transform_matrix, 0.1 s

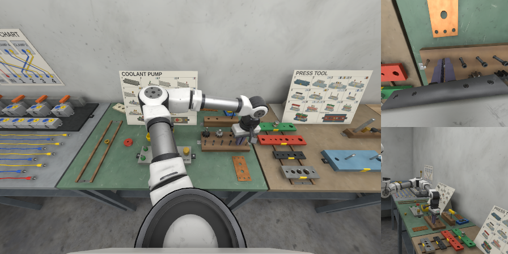R 610 -241 49, 0 0 -100, -16 99 0, 5. Base. Head 0 49. Camera 248 0 576, 66 0 -75, 0 -100 0
matrix: -0.987 -0.159 -0.004 0.610 -0.159 0.987 -0.001 -0.241 0.004 0.000 -1.000 0.049; gripper: 0.005
base: 0.000 0.000 0.000
head: 0.001 0.850

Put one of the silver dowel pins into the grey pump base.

matrix: -0.987 -0.158 -0.003 0.610 -0.158 0.987 0.000 -0.241 0.003 0.000 -1.000 0.064; gripper: 0.000
